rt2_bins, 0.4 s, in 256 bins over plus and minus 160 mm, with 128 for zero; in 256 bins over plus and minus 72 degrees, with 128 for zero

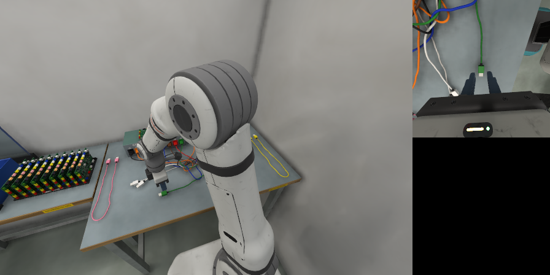R 414 196 74, 0 0 -100, -98 -19 1, 27. Base. Camera 5 125 644, 74 -23 -64, -30 -96 0

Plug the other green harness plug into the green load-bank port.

0 128 129 88 128 128 119 193 128 128 128
